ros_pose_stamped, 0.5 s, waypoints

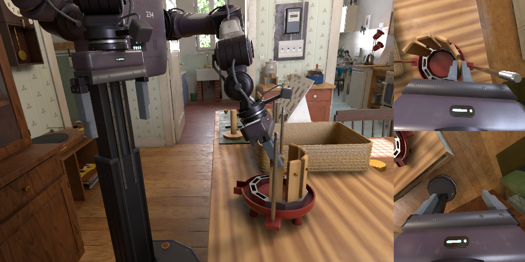R 392 -352 337, 0 0 -100, 0 -100 0, 110. L 601 -69 179, 45 9 -89, 19 -98 0, 9. Base. Camera 744 -627 447, -53 79 -31, 84 54 -6
right_pose: {position: {x: 0.3922, y: -0.3515, z: 0.3368}, orientation: {x: 1.000, y: 0.000, z: -0.001, w: 0.000}}
right_gripper: {position: 0.1100}
left_pose: {position: {x: 0.6013, y: -0.0694, z: 0.1795}, orientation: {x: -0.968, y: -0.094, z: -0.233, w: 0.024}}
left_gripper: {position: 0.0090}
base: {forward: 0.0000, left: 0.0000, turn_left: 0.000}

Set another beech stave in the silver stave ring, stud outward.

right_pose: {position: {x: 0.3922, y: -0.3516, z: 0.3368}, orientation: {x: 1.000, y: 0.000, z: -0.001, w: 0.001}}
left_pose: {position: {x: 0.6012, y: -0.0695, z: 0.1632}, orientation: {x: -0.968, y: -0.094, z: -0.233, w: 0.024}}
left_gripper: {position: 0.0000}
base: {forward: 0.0000, left: -0.0001, turn_left: 0.000}
